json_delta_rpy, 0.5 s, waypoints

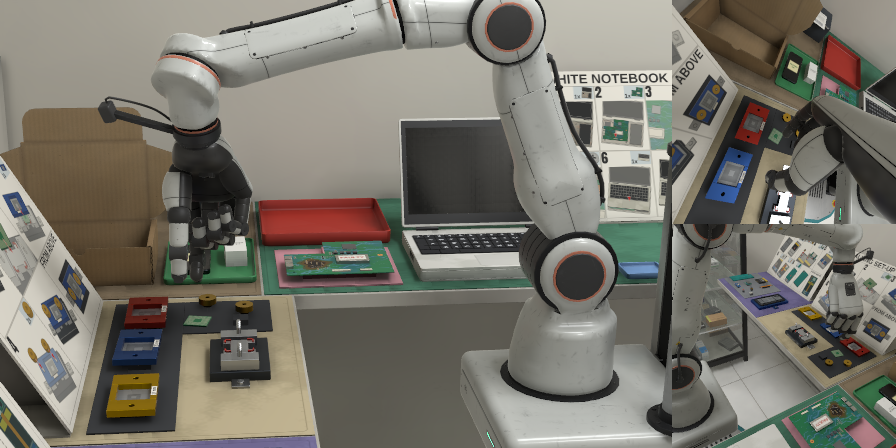R 594 -53 102, 8 33 -94, -22 -91 -34, 49, tips 22 18 176, 22 115 178, 9 62 106, -14 57 94, -30 55 85. Base. Camera 550 1448 648, -10 -95 -31, -99 11 1

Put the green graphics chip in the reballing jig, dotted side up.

{"arm": {"position": {"x": 0.2, "y": 1.0, "z": -31.4}, "rotation": {"roll": -0.1, "pitch": 0.0, "yaw": 0.0}, "thumb": {"thumb_x": -0.3, "thumb_y": -0.4, "thumb_z": -0.2}, "index": {"index_x": 0.1, "index_y": -0.1, "index_z": 0.0}, "middle": {"middle_x": 0.0, "middle_y": 0.2, "middle_z": 0.6}, "ring": {"ring_x": -0.1, "ring_y": 0.0, "ring_z": -0.2}, "little": {"little_x": 0.4, "little_y": 0.0, "little_z": 0.1}}, "base": {"forward": 0.1, "left": 0.0, "turn_left": 0.0}}
